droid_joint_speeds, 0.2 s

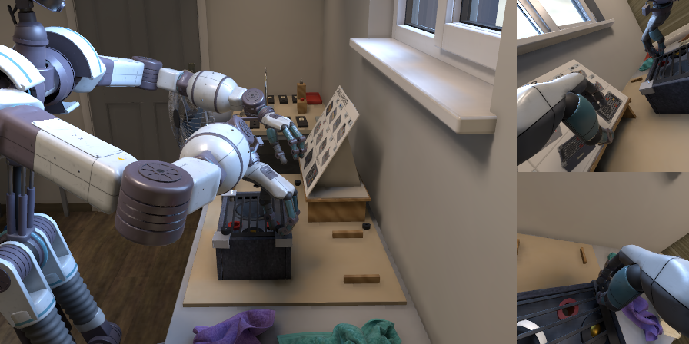R joints 85 35 -90 116 39 -106 115, 631 -84 1006, 4 -2 -100, 79 -61 4, 14, tips 21 40 152, 34 75 154, 9 74 154. L joints 59 74 -62 99 134 -27 -65, 680 356 1035, 32 -35 -88, -58 67 -47, 58, tips 22 -18 153, 34 -97 155, 9 -97 155. Torso joints 551. Base. Camera 606 -1193 1588, -2 93 -37, 100 1 -3

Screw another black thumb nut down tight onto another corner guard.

[0.02, 0.02, 0.01, 0.02, 0.01, 0.03, -0.06, 0.87, 0.000, -0.010, 0.000, 0.001, 0.013, 0.000, 0.000, 0.010, 0.000, 0.00, 0.00, 0.00, 0.00, 0.00, 0.00, 0.00, 0.51, 0.000, 0.000, 0.000, 0.000, 0.000, 0.000, 0.000, 0.000, 0.000, 0.000, 0.000, 0.000, 0.00]
